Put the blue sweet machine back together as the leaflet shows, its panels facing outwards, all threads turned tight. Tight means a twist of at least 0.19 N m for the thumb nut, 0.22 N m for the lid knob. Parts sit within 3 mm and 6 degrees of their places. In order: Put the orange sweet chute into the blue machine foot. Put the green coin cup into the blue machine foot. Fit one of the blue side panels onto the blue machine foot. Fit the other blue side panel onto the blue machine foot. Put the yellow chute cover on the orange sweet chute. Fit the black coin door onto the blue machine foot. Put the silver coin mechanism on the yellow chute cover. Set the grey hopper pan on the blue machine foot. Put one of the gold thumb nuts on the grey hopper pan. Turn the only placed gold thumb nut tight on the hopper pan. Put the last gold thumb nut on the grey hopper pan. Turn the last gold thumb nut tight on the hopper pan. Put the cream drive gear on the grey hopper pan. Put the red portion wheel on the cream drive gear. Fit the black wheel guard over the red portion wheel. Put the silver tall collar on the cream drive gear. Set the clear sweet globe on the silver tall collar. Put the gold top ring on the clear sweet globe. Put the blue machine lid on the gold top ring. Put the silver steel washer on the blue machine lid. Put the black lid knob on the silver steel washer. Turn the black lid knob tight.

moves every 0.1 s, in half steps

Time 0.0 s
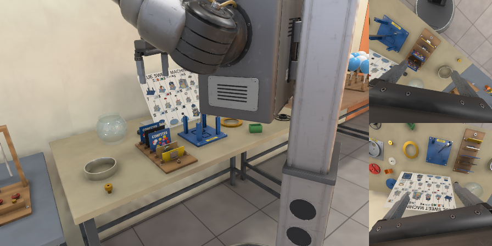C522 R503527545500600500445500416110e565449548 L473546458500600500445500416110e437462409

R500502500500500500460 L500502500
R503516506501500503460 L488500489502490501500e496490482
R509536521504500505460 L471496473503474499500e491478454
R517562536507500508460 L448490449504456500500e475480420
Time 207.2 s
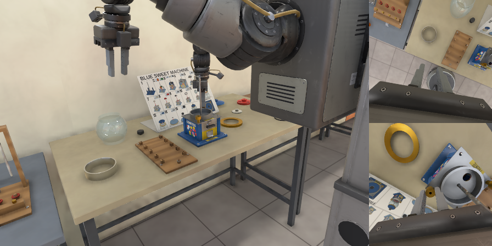C522 R517596532500600500481500402024e572509511 L450534427482598512573505569030e449460360

R500500500500614500500e497502501
R500500500500614500500e500500500
R500500500500616500500
R500500500500608500500e497508501
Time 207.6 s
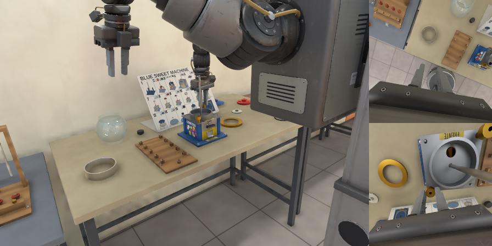C522 R517596532500600500418500443024e572510511 L451534427482598512573505569030e449460360

R502500501500572500500
R502500501500532500500
hold
hold
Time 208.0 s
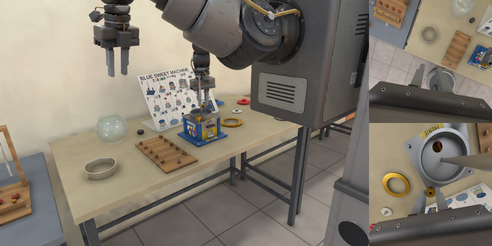C522 R517596532500600500407500463024e572511511 L450534427482598512573505569030e449460360

R500500500500498500510
R500500500500498500506
hold
hold
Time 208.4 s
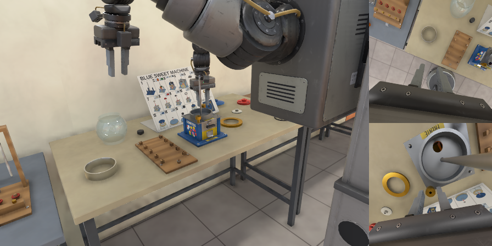C522 R517596532500600500407500463030e572511510 L451534427482598512573505569030e449460360

R501502498500494500500
R501502498500458500500
R502502501500416500500
R502502501500390500500
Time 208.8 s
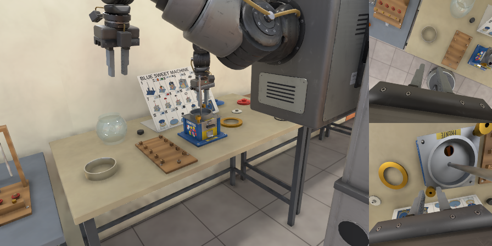C522 R517596532500600500427500432030e572509511 L451534427482598512573505569030e449460360

R500502500500386500500
R500500500500386500500e498470499
R500502500500384500500
R501500498500384500500
